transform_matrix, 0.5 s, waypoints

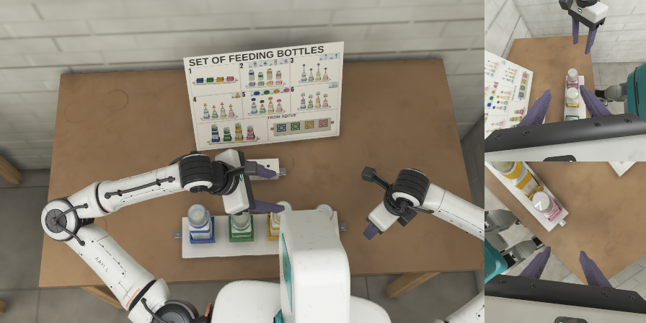R 370 -180 178, 0 0 -100, 77 -63 0, 74. L 375 87 282, 22 -58 -79, -94 -35 0, 74. Base. Camera -32 77 1446, 37 7 -93, 16 -99 -1
right matrix: 0.635 0.773 0.002 0.370 0.773 -0.635 0.000 -0.180 0.002 0.002 -1.000 0.178; gripper: 0.074
left matrix: 0.274 -0.937 0.217 0.375 -0.738 -0.350 -0.577 0.087 0.617 -0.002 -0.787 0.282; gripper: 0.074
base: 0.000 0.000 0.000

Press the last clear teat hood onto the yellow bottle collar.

done
